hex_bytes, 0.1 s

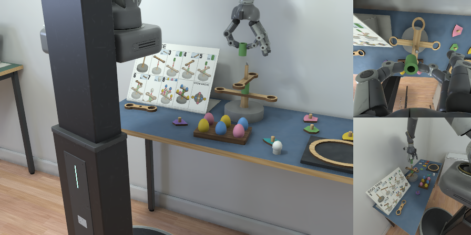R 269 363 1563, 0 100 0, 90 0 -45, 27, tips 0 -28 158, 30 94 176, 0 22 160, -30 98 175. Base. Camera 668, 0 39 92, 100 1 0

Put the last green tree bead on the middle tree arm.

80380380F800800800EB5800800800800800800800800800800800800800800800
